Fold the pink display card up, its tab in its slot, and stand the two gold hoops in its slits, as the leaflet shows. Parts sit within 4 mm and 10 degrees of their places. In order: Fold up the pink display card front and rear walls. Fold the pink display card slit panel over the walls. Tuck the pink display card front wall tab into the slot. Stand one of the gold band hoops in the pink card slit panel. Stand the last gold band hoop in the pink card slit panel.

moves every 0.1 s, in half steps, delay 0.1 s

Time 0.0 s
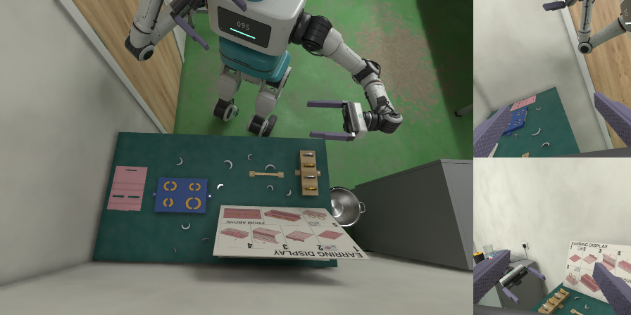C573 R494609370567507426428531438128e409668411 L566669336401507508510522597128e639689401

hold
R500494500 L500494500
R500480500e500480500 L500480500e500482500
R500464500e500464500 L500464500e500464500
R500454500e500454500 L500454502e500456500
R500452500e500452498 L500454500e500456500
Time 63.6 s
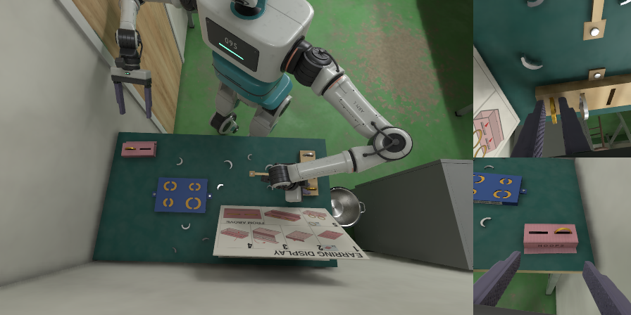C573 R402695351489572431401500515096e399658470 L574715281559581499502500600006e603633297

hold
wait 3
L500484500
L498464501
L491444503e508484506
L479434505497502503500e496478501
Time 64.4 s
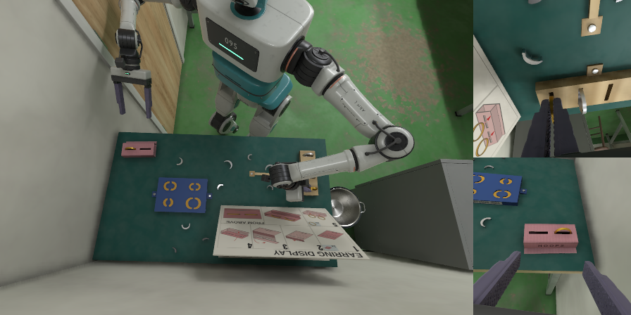C573 R402695351489572431401500515096e399658470 L574709281558581498503500600006e604631299

L445452511488504508500e486478490
L413476518480508516500
L395490520475510519500
L389492522474510522500
L387494521476510523500
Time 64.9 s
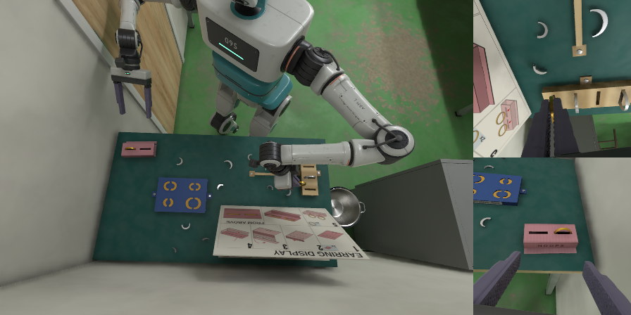C573 R402695351489572431401500515096e399658470 L553700285547586480508518598006e593625292

L387496517477510525500e419474474
L386496513483506529500e428476481
L383496512489502534500e442484486
L384498509492502537500
L386498506492502537500
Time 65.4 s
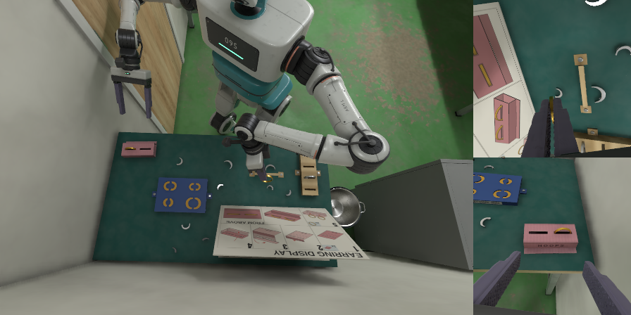C573 R402695351489572431401500515096e399658470 L522698289522590463506537593006e574620287

L386496508492502537500
L386496513494502536500
L386498519500502536500e453500498
L384498526506502534500
L384496532508502533500
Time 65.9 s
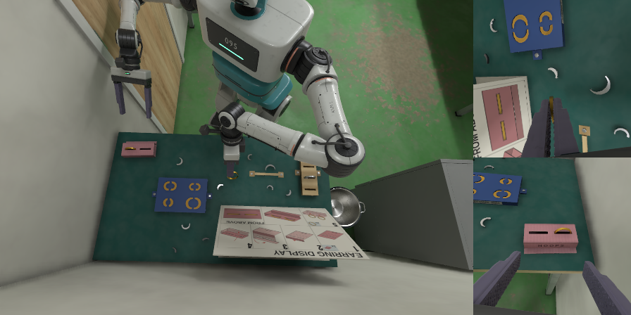C573 R402695351489572431401500515096e399658470 L490697293491591459494540591006e559620286

L387498536509504533500
L388500537509504533500
L389502539511504532500e454522501
L390506543515506531500e456526503
L391508547518510528500e461532503
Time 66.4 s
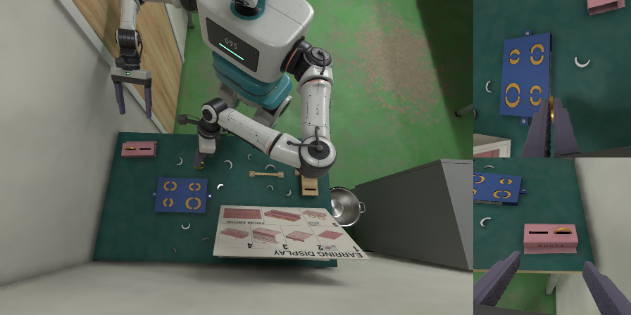C573 R402695351489572431401500515096e399658470 L459697304464588469486528595006e545626286

L392512549519514525500e463534504
L392512549521516524500e464542506
L397512549521514524500e463544509
Re500500500 L404512547519512523500e464542511
L427510534515510518500e474532509
